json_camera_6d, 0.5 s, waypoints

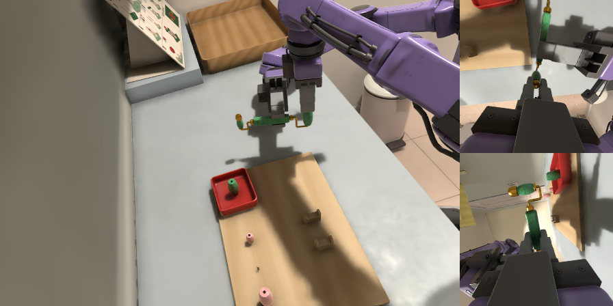R 109 -79 746, -6 74 -67, 18 67 72, 19. L 165 -107 706, 18 67 72, 8 -74 67, 14. Base. Camera 604, -18 -68 -71
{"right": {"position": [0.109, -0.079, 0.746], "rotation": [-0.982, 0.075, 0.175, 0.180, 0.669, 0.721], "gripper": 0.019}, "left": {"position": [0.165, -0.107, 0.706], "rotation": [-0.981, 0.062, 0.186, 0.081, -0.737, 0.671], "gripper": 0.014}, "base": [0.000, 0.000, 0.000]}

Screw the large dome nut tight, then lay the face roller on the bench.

{"right": {"position": [0.109, -0.079, 0.746], "rotation": [-0.981, 0.075, 0.176, 0.180, 0.670, 0.720], "gripper": 0.000}, "left": {"position": [0.165, -0.107, 0.707], "rotation": [-0.794, 0.525, -0.306, -0.583, -0.517, 0.627], "gripper": 0.026}, "base": [0.000, 0.000, 0.000]}
